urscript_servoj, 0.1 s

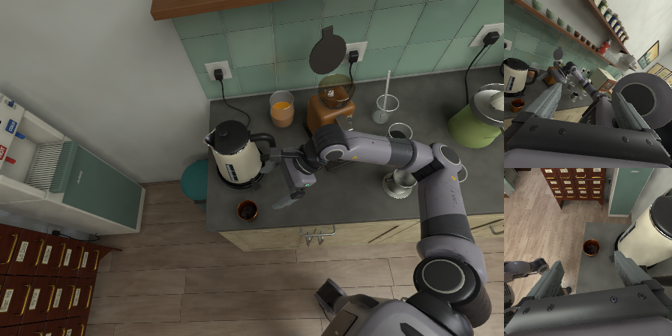R joints 47 62 -29 120 -89 78 -14, 438 -225 219, 35 55 -76, 86 -50 4, 94. L joints 71 36 -7 127 -66 70 36, 272 100 519, 6 -99 -9, -90 -9 43, 94. Torso joints 377. Camera 249 -74 866, 37 -22 -90, -73 -67 -14
servoj([0.8190, 1.0777, -0.5088, 2.0871, -1.5599, 1.3546, -0.2420]) # right
rq_move(0) # right
servoj([1.2312, 0.6316, -0.1260, 2.2217, -1.1434, 1.2138, 0.6214]) # left
rq_move(0) # left
set_torso([0.377])

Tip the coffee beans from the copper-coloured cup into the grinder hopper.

servoj([0.8216, 0.9492, -0.6377, 1.9920, -1.7144, 1.3533, -0.2442]) # right
